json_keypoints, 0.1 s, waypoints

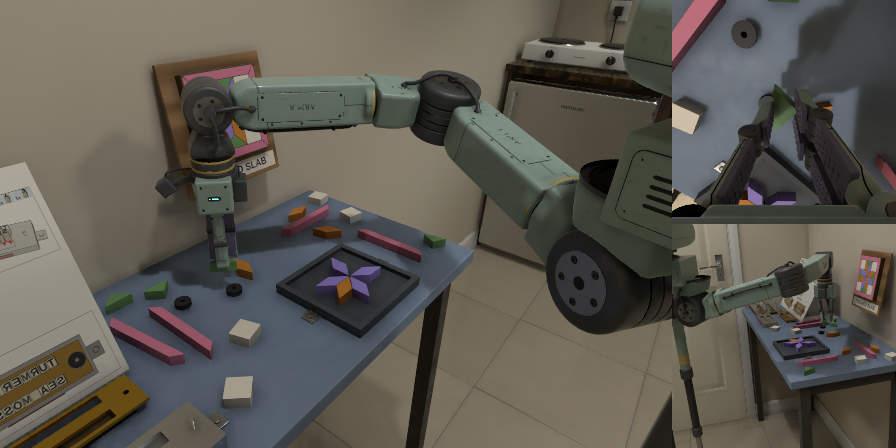R 705 261 71, 2 0 -100, 91 -42 1, 19. Base. Camera 71 487 486, 71 -51 -48, -58 -82 2
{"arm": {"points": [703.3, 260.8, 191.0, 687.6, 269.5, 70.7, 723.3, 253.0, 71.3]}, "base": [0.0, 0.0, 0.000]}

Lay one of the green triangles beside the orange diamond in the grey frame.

{"arm": {"points": [661.7, 221.2, 189.3, 648.8, 231.8, 69.4, 674.0, 210.1, 69.3]}, "base": [0.1, -0.1, 0.000]}
